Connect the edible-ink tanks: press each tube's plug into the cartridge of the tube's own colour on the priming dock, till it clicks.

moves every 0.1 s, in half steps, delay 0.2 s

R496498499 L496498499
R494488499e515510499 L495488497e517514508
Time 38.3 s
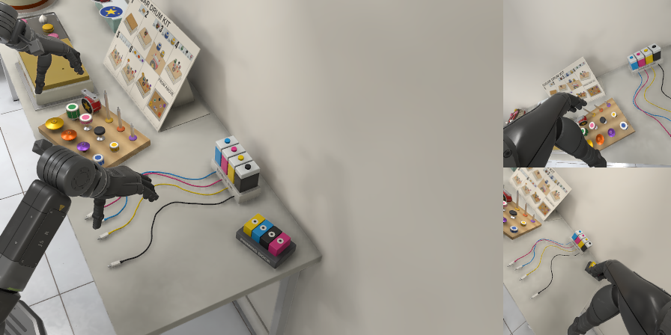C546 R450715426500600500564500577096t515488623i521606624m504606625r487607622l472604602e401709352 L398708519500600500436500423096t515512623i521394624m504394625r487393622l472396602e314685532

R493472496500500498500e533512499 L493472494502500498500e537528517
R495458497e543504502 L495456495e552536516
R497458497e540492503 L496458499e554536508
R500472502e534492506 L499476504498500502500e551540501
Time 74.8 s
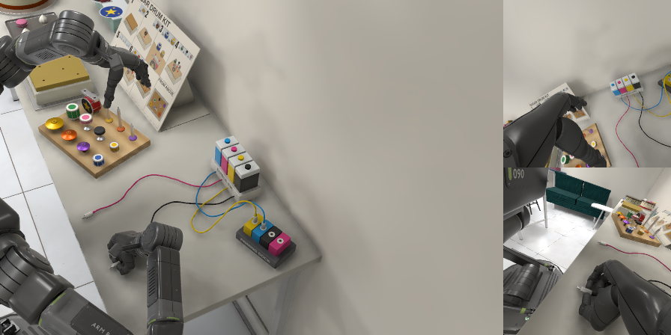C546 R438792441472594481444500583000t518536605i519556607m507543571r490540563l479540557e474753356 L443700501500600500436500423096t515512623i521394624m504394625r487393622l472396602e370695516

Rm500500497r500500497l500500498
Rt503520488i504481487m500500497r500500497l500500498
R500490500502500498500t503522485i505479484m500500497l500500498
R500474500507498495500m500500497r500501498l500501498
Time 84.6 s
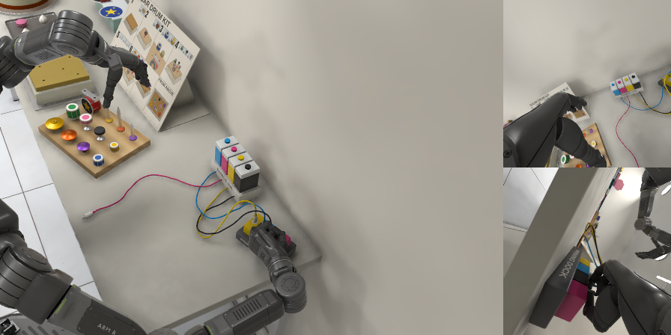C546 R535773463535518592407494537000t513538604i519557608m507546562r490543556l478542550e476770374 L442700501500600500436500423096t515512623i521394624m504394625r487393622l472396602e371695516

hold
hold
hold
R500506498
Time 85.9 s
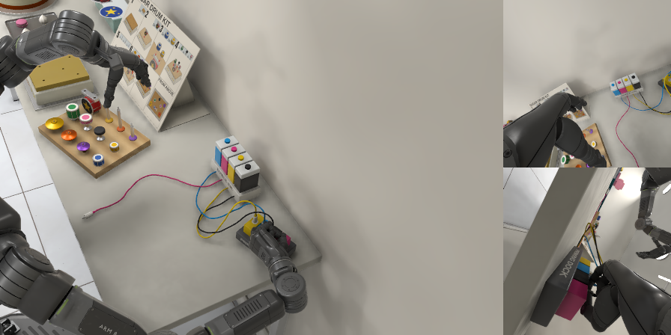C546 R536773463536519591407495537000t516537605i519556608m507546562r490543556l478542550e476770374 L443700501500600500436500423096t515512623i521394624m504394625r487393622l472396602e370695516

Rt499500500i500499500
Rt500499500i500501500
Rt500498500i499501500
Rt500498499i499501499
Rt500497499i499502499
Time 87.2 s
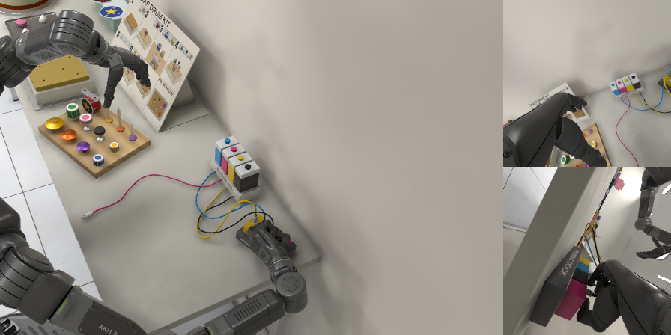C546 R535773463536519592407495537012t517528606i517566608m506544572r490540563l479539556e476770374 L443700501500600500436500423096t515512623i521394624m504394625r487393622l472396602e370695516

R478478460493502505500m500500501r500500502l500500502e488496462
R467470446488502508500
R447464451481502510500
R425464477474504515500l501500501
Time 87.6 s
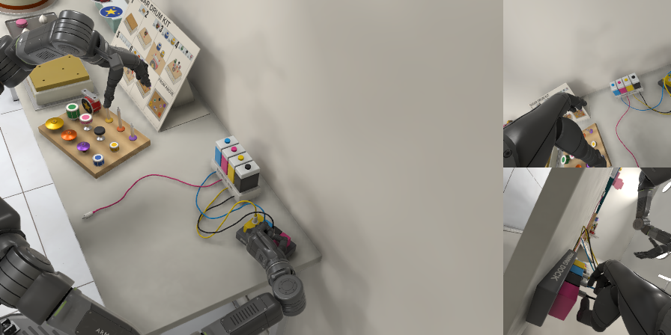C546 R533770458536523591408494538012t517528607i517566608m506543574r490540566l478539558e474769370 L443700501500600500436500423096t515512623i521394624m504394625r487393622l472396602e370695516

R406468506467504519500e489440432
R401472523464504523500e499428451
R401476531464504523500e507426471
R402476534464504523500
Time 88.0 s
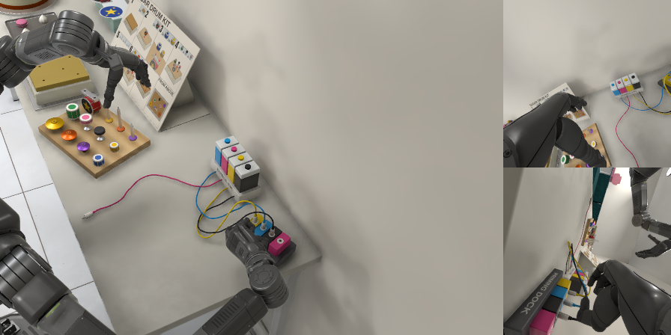C546 R519765454535542584410492542012t517528607i517566608m506543574r490540566l479539559e471761355 L443700501500600500436500423096t515512623i521394624m504394625r487393622l472396602e370695517

R402476533465504521500
R402476533464506523500
R402478535464506523500
R401480537464506523500
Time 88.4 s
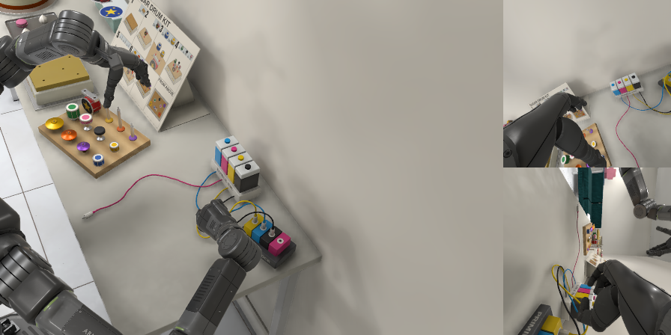C546 R500762460529566569412490547012t517528607i517566608m506543574r490540566l479539559e473749351 L443700501500600500436500423096t515512623i521394624m504394625r487393622l472396602e370695517

R401484537464504523500
R400490537464504523500
R398496537464506523500
R395504538464506523500
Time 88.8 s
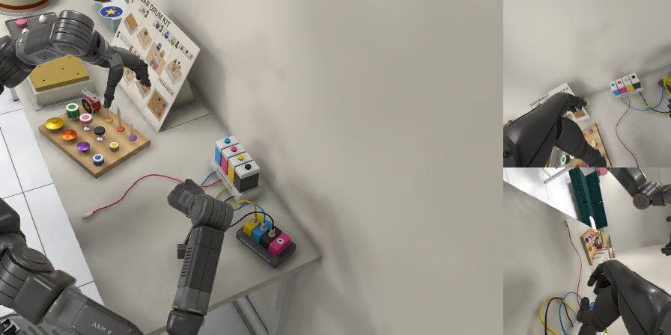C546 R481760466520584550416489553012t517528607i517566608m506543574r490540566l479539559e478751362 L443700501500600500436500423096t515512623i521394624m504394625r487393622l472396602e370695516

R395508540464506523500
R395510540464506523500
R395510538464506523500e509504598
R395512538464504523500e502502599
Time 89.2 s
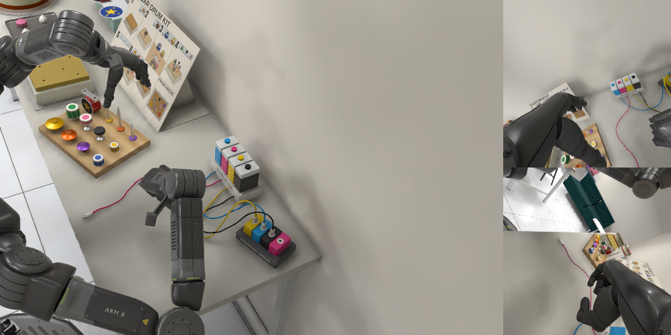C546 R460762473508596527420491559012t517528607i517566608m506543574r490540566l479539559e483755380 L443700501500600500436500423096t515512623i521394624m504394625r487393622l472396602e370695516

R397514538464504523500
R400522537465506521500
R407536532467506519500
R421550525471504518500
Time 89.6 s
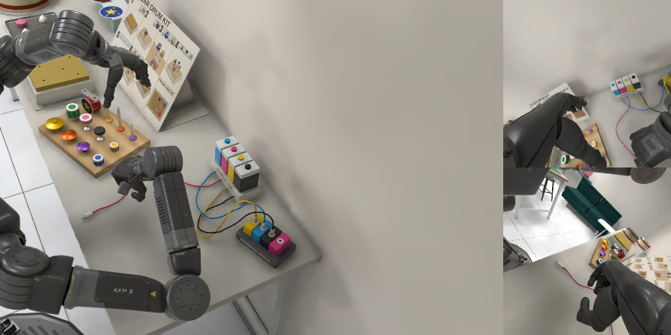C546 R440765480494600502423494563012t517528607i517566608m506543574r490540566l479539559e483756400 L443700501500600500436500423096t515512623i521394624m504394625r487393622l472396602e370695516

R434560518476504517500
R444566514479504514500
R455562510481504510500
R463552508486502509500
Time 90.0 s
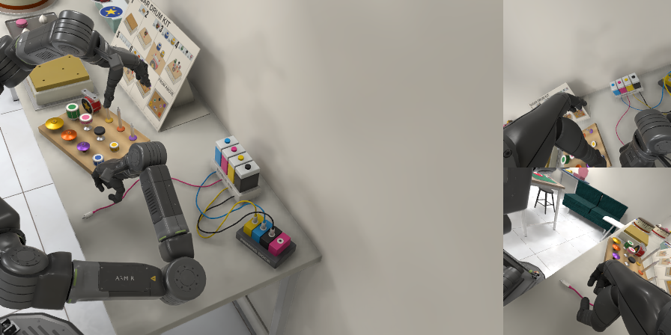C546 R425775484482597483425498566012t517528607i517566608m506543574r490540566l479539559e480761413 L443700501500600500436500423096t515512623i521394624m504394625r487393622l472396602e371695516

R476534505490502506500
R487516503
R496502501
hold
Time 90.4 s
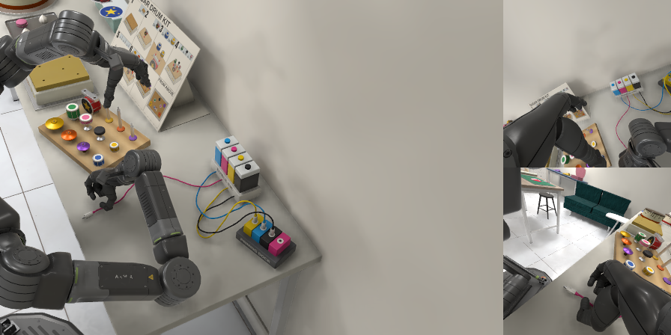C546 R418785485477594474426500567012t517528607i517566608m506543574r490540566l479539559e477767416 L443700501500600500436500423096t515512623i521394624m504394625r487393622l472396602e371695516

hold
R488506489
R478514479
R474526472
R476530472
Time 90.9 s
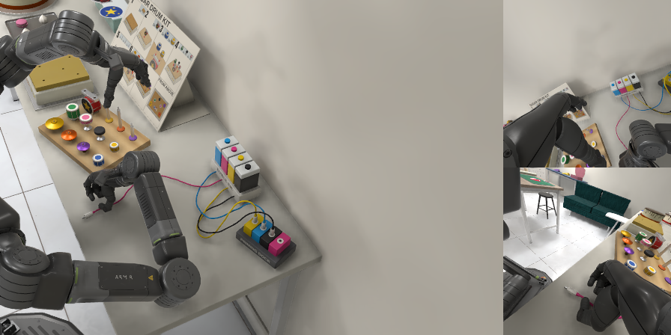C546 R417786484477594475426500568012t517528607i517566608m506543574r490540566l479539559e476768416 L443700501500600500436500423096t515512623i521394624m504394625r487393622l472396602e371695516

R484528482
R492520492
R498510500
hold
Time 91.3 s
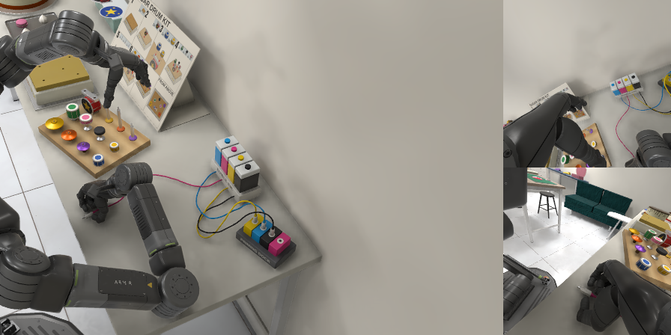C546 R414791479477594475426500568012t517528607i517566608m506543574r490540566l479539559e476771412 L443700501500600500436500423096t515512623i521394624m504394625r487393622l472396602e371695516

hold
Rt500502500i501497500
Rt500505500i501495500
hold
Ri500495500
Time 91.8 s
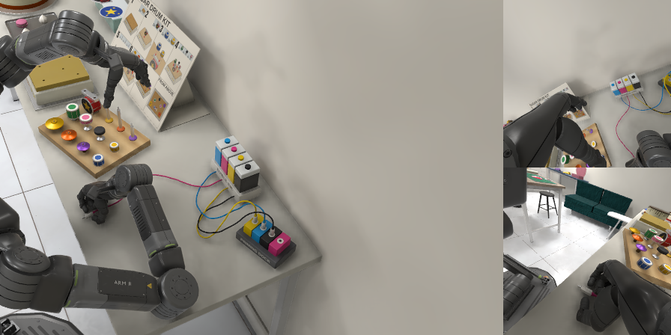C546 R414792479477594475426500568011t518528606i517566608m506543574r490540566l479539559e476772411 L443700501500600500436500423096t515512623i521394624m504394625r487393622l472396602e371695516

Ri500495500
hold
Rt499502500i500495500
Rt499503500i500495500
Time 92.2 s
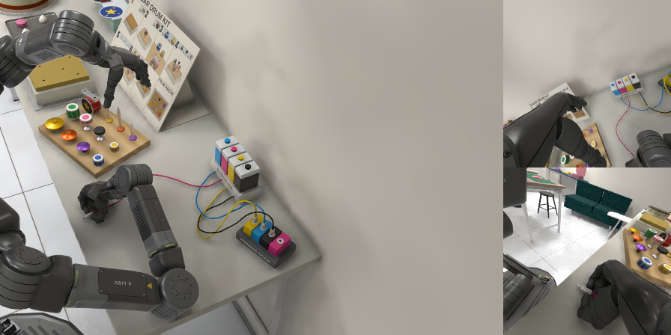C546 R414792479477594475426500568004t518533606i518560608m506543574r490540566l479539559e476772411 L443700501500600500436500423096t515512623i521394624m504394625r487393622l472396602e371695516

Rt499499500i500500501
Rt501508496i502492495m500500499r500500498l500500499
Rt502517490i504485489m500500497r500500497l500500497
Rt503524485i505479484
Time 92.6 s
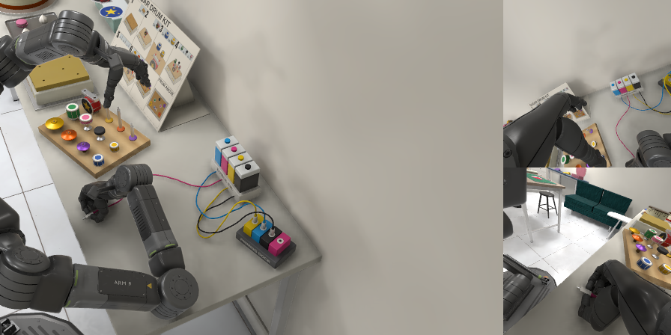C546 R414792480477594475426500568001t518534606i518557608m506543574r490540566l479539559e476772411 L443700501500600500436500423096t515512623i521394624m504394625r487393622l472396602e371695516

Rt503522486m500500497r500500497
Rt503523486i505479485m500500497r500500497l501501498
Rm500500497l501501498
Rm500500497r500500497l501501498
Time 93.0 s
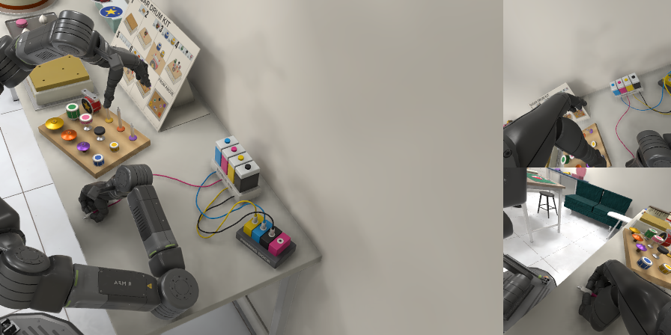C546 R414792479477594475426500568000t518536605i519556607m506543571r490540563l479539557e476772411 L443700501500600500436500423096t515512623i521394624m504394625r487393622l472396602e371695516

Ri505478484m500500497l500500498
Rm500500497r500501497l500500498
R498490500503500497500
R498474498510500494500m500500497r500501498l500501498
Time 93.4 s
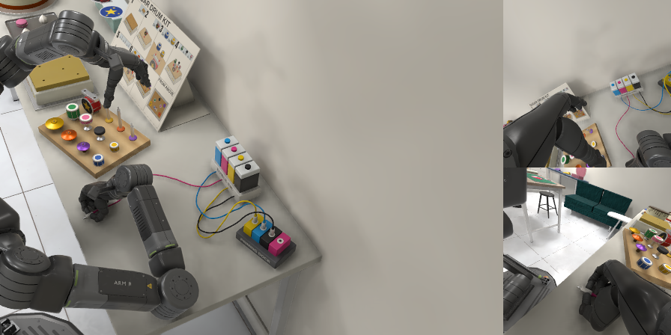C546 R414792479477594475426500568000t518536605i519556607m507544567r490540560l479540554e476772411 L443700501500600500436500423096t515512623i521394624m504394625r487393622l472396602e371695516

R507452495516498491500t503521486i505480485r500501498
R521434490523496487500t503517489i504483488m500501497r500501498l500501498
R547432484528494484500t502513493i503487492r500501498l500501498
R575444478531494480500t501510495i502489494m500501498e527458434
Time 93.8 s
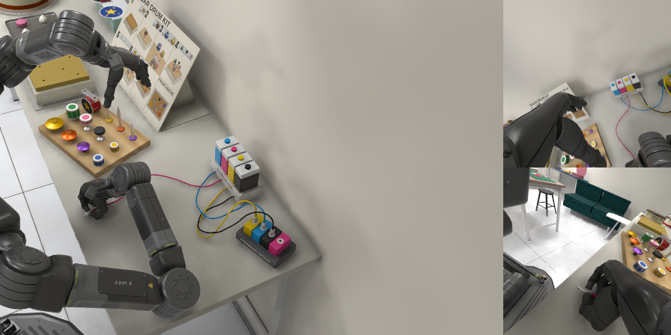C546 R415788479480596480426498567000t518536605i519555608m507544564r490541557l478541552e477770411 L443700501500600500436500423096t515512623i521394624m504394625r487393622l472396602e371695516

R598458473533494481500t501510495m500501499r499501499
R609468469533496481500i502489493m500501500r499502500
R612474468533496481500
R614476468531494480500
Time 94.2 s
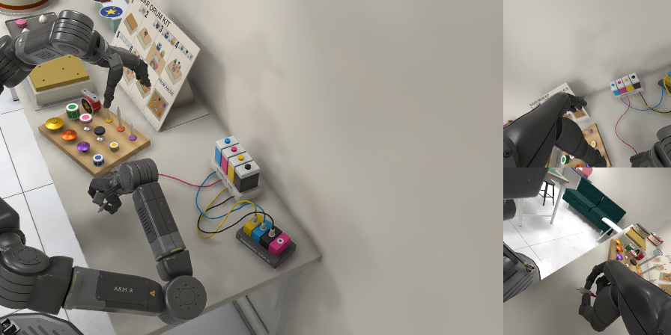C546 R428777476492600500423494564000t518536606i522555608m507545562r490542555l478542550e482762399 L443700501500600500436500423096t515512623i521394624m504394625r487393622l472396602e371695516

R614476468531494480500
R614476468531494480500
R614476468533496481500
R614476468533496479500
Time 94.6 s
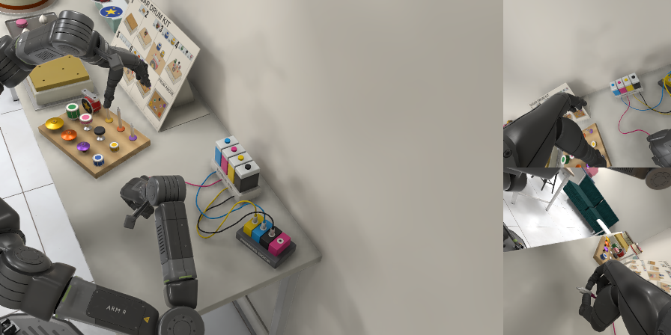C546 R452772471504597522420490559000t517535606i519555608m507545562r490544556l478542550e482757379 L443700501500600500436500423096t515512623i521394624m504394625r487393622l472396602e370695516

R616476468533496479500
R616476468531494478500e482468441
R616476468531494480500
R616478468533494479500
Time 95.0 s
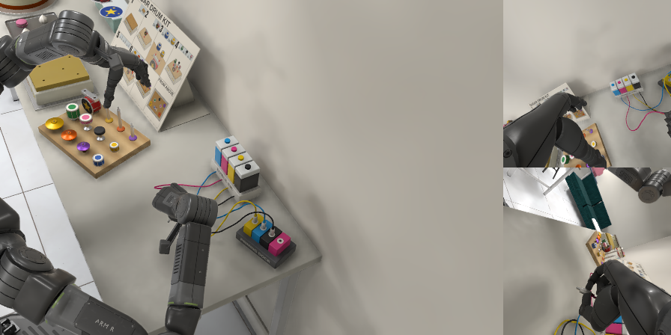C546 R475768465516589543417488555000t517535606i519555608m507546562r490544556l478542550e478752363 L443700501500600500436500423096t515512623i521394624m504394625r487393622l472396602e370695516

R613478470533494479500t503512493l500500501
R614478468533496479500
R613478470531496480500t503513493i503487492
R612484474531496480500t502516491i503485490r500499500e508528526
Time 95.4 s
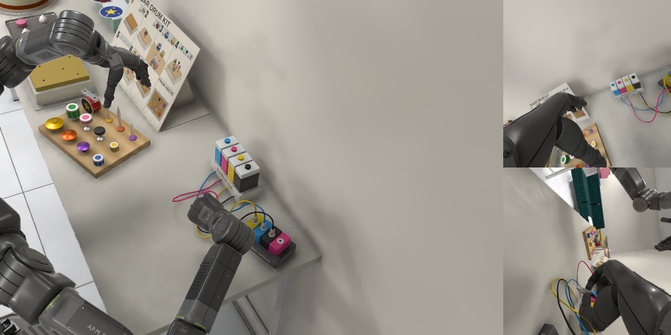C546 R498763460524574562413488549000t518535606i519555608m507546562r490544556l478542550e475748355 L443700501500600500436500423096t515512623i521394624m504394625r487393622l472396602e370695516

R609490481531494480500t502518489i504483488
R599502489529496480500t503520487i505481486
R586516499527496481500t503522485i505480484
R574530508524496485500t503523485i505479483
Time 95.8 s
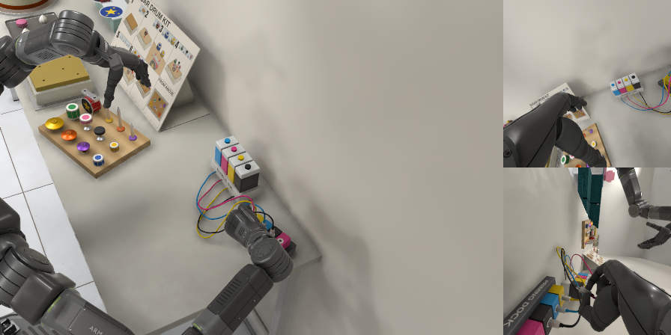C546 R521759455530556577410489543000t518536606i519555608m507546562r490543556l478542551e476753359 L443700501500600500436500423096t515512623i521394624m504394625r487393622l472396602e370695517

R558534515519498488500t503523485
R544530516515498489500
R526518510510500492500t503521486i505480484
Rt502517490i504483488r500501499l500500499
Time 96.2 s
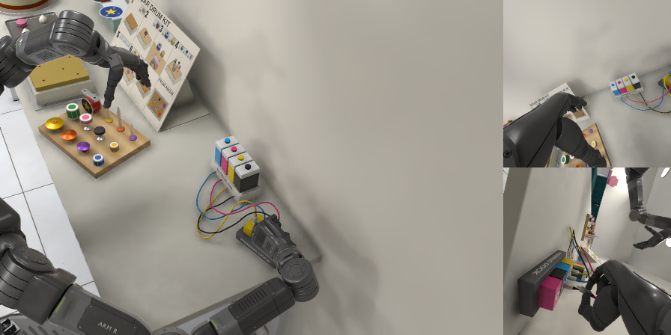C546 R536763456532540586408490539000t519536605i519555608m507546562r490543556l478542551e479760372 L443700501500600500436500423096t515512623i521394624m504394625r487393622l472396602e370695517

R500498500t501513493i503487491m500500499r500501498
Rt501510495i502490493
Rl501500500
Ri502489493m500500501r500500501
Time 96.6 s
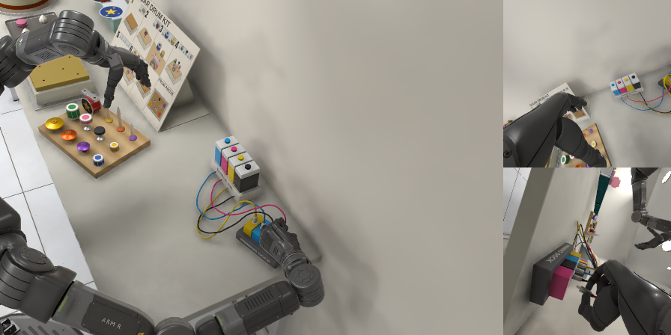C546 R541766458533534588408492538000t519536606i519555608m507546562r490544555l477542550e480761376 L443700501500600500436500423096t515512623i521394624m504394625r487393622l472396602e370695517

hold
hold
hold
hold
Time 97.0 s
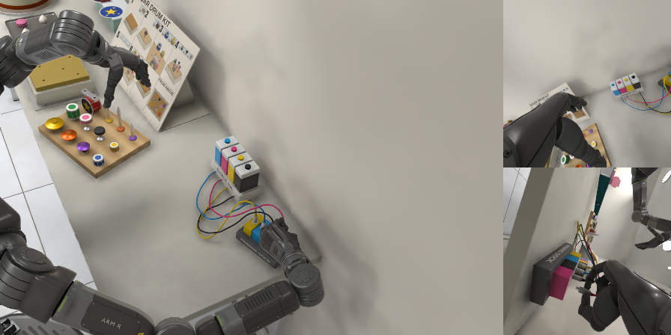C546 R541766458534534588408492538000t518536606i523555608m507546562r490544555l478542550e480761376 L443700501500600500436500423096t515512623i521394624m504394625r487393622l472396602e370695517

R496502501512496503500
R495508503525492506500
R493514505533490507500t504511494i497489492l500500501
R495512505533490507500
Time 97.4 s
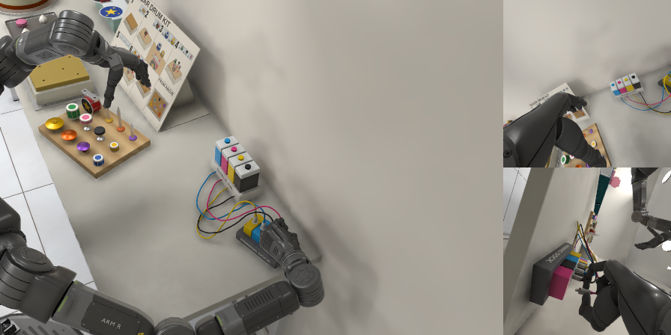C546 R541766458534534588408492538000t518535606i525555608m507546562r490544556l478542550e480762377 L443700501500600500436500423096t515512623i521394624m504394625r487393622l472396602e370695517

R493506503521494505500
R496500501i502490494
hold
hold
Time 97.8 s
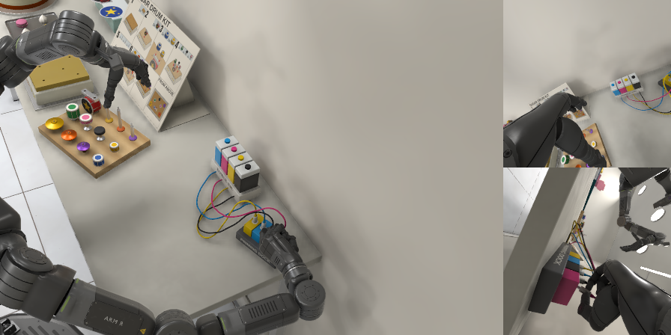C546 R540769459526516595406480529000t520535606i519555607m507546562r490544556l478542551e479766383 L443700501500600500436500423096t515512623i521394624m504394625r487393622l472396602e370695517

Ri498488492
hold
hold
hold
